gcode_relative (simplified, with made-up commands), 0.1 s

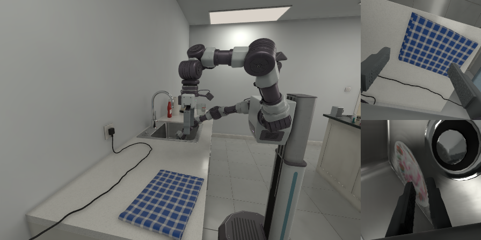R 714 -293 774, 49 58 -65, -41 -50 -76, 20. L 466 404 1188, 0 0 -100, 0 100 0, 104. Camera 367 1038 1387, 20 -94 -26, -98 -21 1

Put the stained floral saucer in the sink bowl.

T1 G91 G1 X-0.2 Y-0.2 Z-2.6 A0.0 B0.0 C0.0 S36.0
